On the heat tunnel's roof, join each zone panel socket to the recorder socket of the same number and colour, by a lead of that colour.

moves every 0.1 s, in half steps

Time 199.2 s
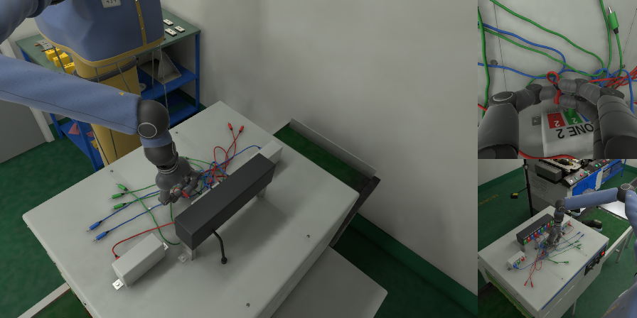C548 R476716399516596521566474570002t500487659i515510661m485514661e357600397

R522516483i500484489m500482490
R512502494t500518488i500485491m500483491
R504498500t500515490i500488492m500486492
R502496502
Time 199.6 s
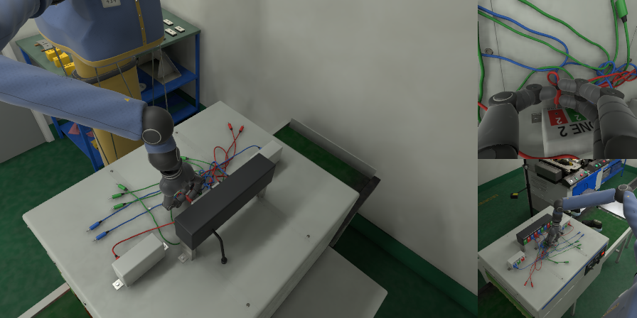C548 R478717397516597521566474571002t500487659i515510661m485514661e360601397

hold
hold
hold
hold
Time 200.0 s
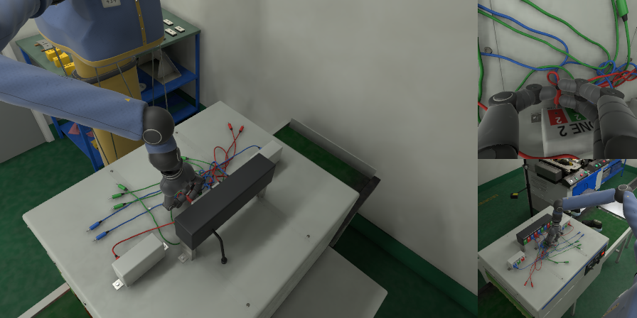C548 R479717396516597520566474571002t500487659i515510661m485514661e361601397

R502496502498502498500
R506496500
R508498498496502498500
R510498496
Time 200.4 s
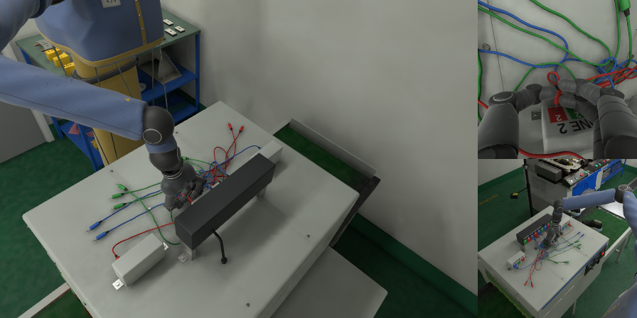C548 R480717396518597518566475570002t500487659i515510661m485514661e361601397

R510498496
R510496496
R508496498
R508496496
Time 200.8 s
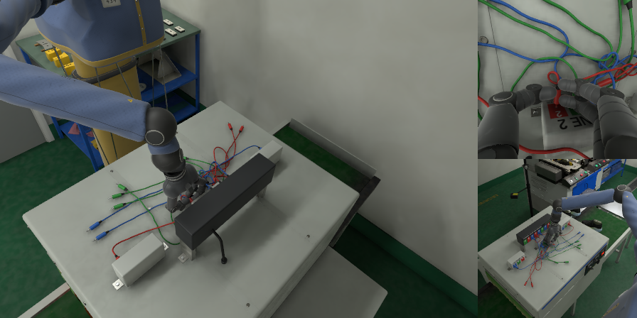C548 R482717394518597518566475570002t500487659i515510661m485514661e362601397

R508496496t500517489i500486491m500484492
R510496494t500519487i500485490m500483491
R510498494t500521485i500483488m500481489
R512496494
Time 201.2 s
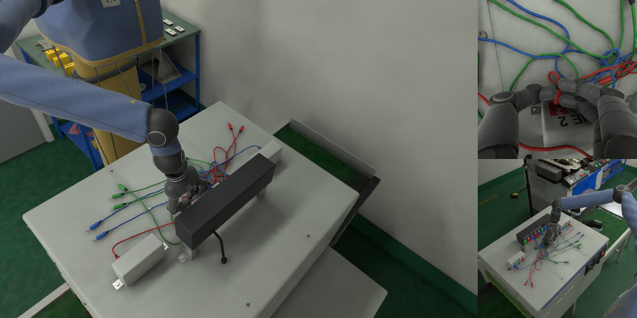C548 R483718393518597518566475571002t500487659i515510661m485514661e364602397

R512496492
R514496490
R514496490
R514496492502502500500
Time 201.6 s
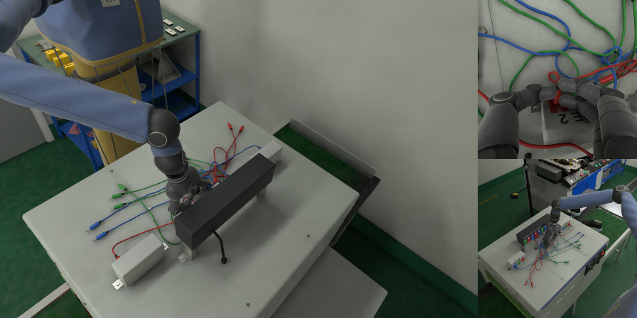C548 R483718392518597517566475571002t500487659i515510661m485514661e365602398

hold
R510496494
R506496498
R504496500
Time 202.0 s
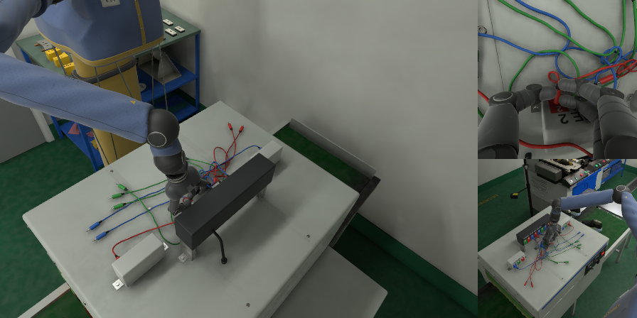C548 R483718392518597517566475571002t500487659i515510661m485514661e365602398

hold
R502496502
R502496502502502500500
hold
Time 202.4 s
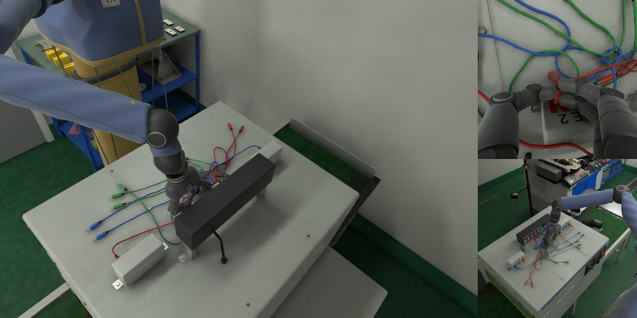C548 R483718392519597517566475571002t500487659i515510661m485514661e364602397

hold
R502496504t500520486i500484489m500482490
R500496504t500511491i500493493m500490494
Rt500495499i500508498m500505498
Rt500484500i500514498m500514499
R500494504t500481502i500517500m500516500
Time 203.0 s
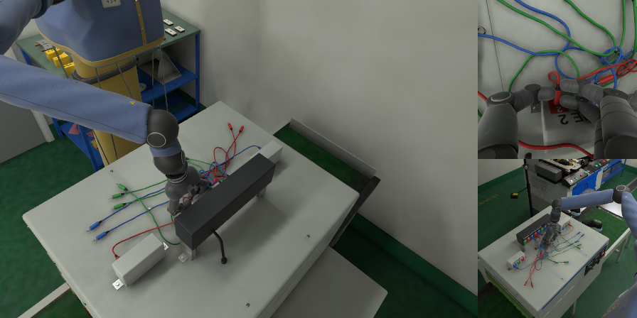C548 R483718392519597517566475571012t500483658i515516659m485517659e364602397

R500490504i500513501m500515501
R498474506t500495501m500510501e504488502
R494458508502496502500t500499499m500507500e500476502
R486444516500468502500t500501498m500504500e512460506
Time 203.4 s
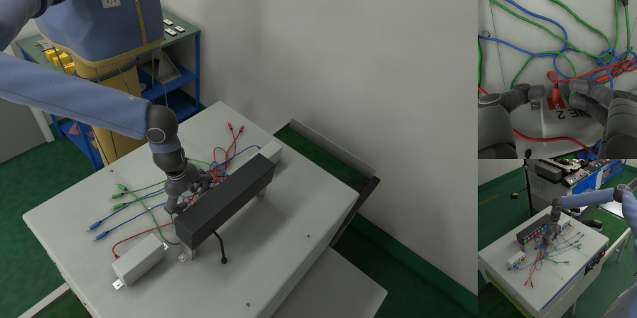C548 R483714393518597518565474571039t500469660i515528660m485533660e363599398

R477446527496436504500t500501499m500499500
R473462537496416504500m500495500
R471482541496408504500
R473492541494404502500e550456515
